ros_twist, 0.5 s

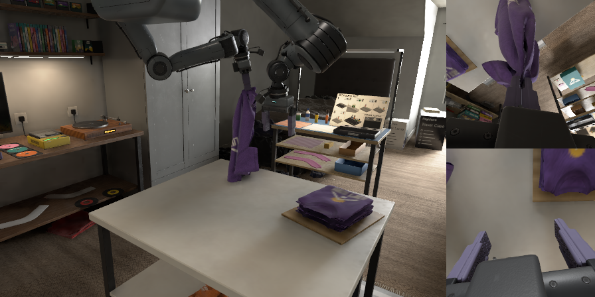R 332 -280 323, 13 -2 -99, -9 -100 0, 94. L 523 -22 443, 23 -11 -97, 75 65 11, 5. Base. Camera -669 -774 577, 77 57 -29, 60 -80 1

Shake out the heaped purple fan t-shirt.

right_twist: {linear: {x: 0.000, y: 0.000, z: 0.000}, angular: {x: 0.00, y: 0.00, z: 0.00}}
right_gripper: {position: 0.094}
left_twist: {linear: {x: -0.036, y: 0.008, z: -0.149}, angular: {x: -0.03, y: 0.07, z: 0.25}}
left_gripper: {position: 0.000}
cmd_vel: {linear: {x: 0.000, y: 0.000}, angular: {z: 0.000}}
